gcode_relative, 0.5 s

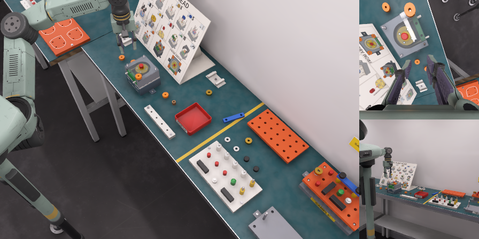R 740 -12 163, -1 0 -100, -72 69 0, 36. Base. Camera 48 -783 1144, 44 34 -83, 58 -82 -3

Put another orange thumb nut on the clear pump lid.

G91 G1 X41.7 Y61.5 Z-20.7 A-0.1 B0.2 C55.3 S36.3
